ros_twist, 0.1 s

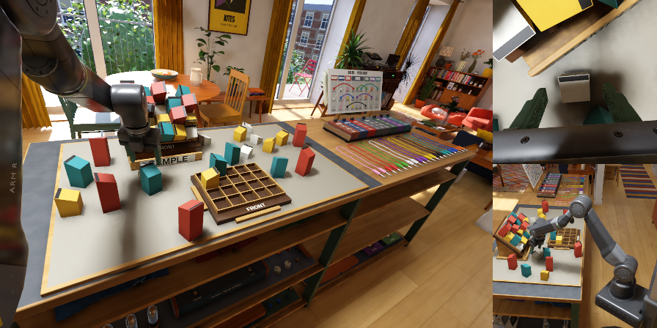R 692 105 83, 26 2 -97, 8 -100 0, 72. Base. Camera 48 -226 515, 86 1 -51, 9 -99 14

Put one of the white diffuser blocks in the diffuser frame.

twist: {linear: {x: 0.004, y: -0.001, z: -0.118}, angular: {x: 0.03, y: 0.01, z: -0.03}}
gripper: {position: 0.072}
cmd_vel: {linear: {x: 0.000, y: 0.000}, angular: {z: 0.00}}
